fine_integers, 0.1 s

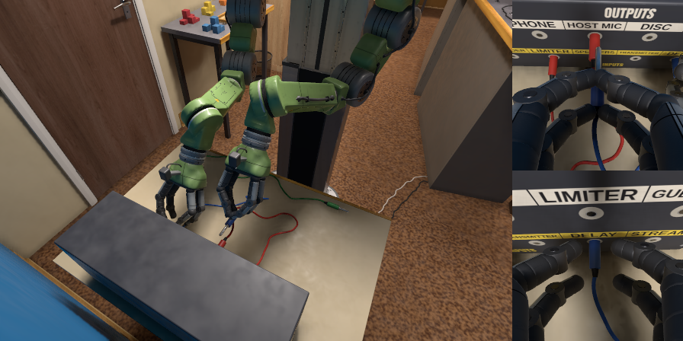R 648 -87 96, 64 0 -77, 0 -100 0, 24, tips 18 -20 146, 18 20 147, -18 22 147, -18 -21 147. L 600 56 163, 64 0 -77, 0 -100 0, 0, tips 18 2 145, 18 -6 146, -18 -8 147, -18 8 147. Base. Camera 877 272 662, -59 -34 -73, -48 88 -2
64832,-8692,9560,-29551,4,-10609,2405,1842,-2041,14638,1842,1964,14673,-1842,2180,14682,-1842,-2135,14666,59981,5631,16306,29525,-35,10690,0,1842,243,14512,1842,-645,14568,-1842,-844,14653,-1842,827,14655,0,0,0

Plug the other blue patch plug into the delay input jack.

62836,-11743,13040,-29646,404,-10620,2519,1842,-2011,14641,1842,2029,14645,-1842,2129,14701,-1842,-2082,14684,59927,3911,16238,29526,-35,10696,37,1842,-2729,12332,1842,3654,11068,-1842,3655,11050,-1842,-3672,11052,14,-1,0
